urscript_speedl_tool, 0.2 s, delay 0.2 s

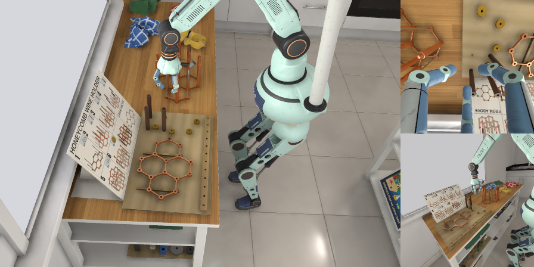R -69 1005 1144, 0 100 1, -50 1 -87, 43, tips 0 -29 146, 26 15 146, -25 15 146. Base. Camera 1189, 4 75 66, 100 -6 0

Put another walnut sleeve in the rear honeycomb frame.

speedl(in_tool([0.046, 0.146, 0.029, 0.00, 0.00, 0.00]), a=5)
rq_move(177)
set_thumb([0.000, 0.000, 0.000])
set_index([0.000, 0.000, 0.000])
set_middle([0.000, 0.000, 0.000])
set_base([0.000, 0.000, 0.00])
